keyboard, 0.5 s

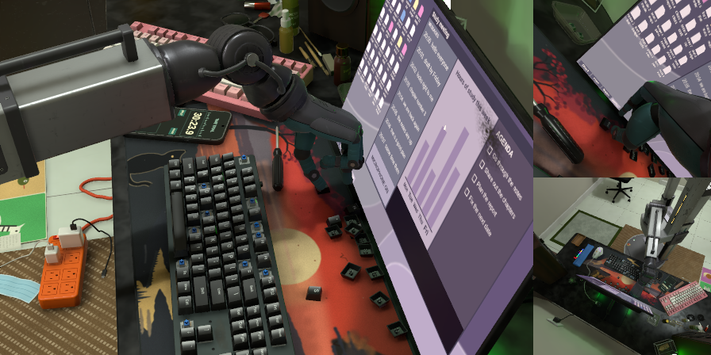R 60 709 856, 6 98 -21, 97 -1 24, 8, tips 15 29 122, 15 67 123, 6 36 87, -9 31 79, -18 32 70. Camera 739, -3 63 77, 100 4 0

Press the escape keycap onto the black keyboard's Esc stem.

> a16 r2 w6 i5 j1 z2
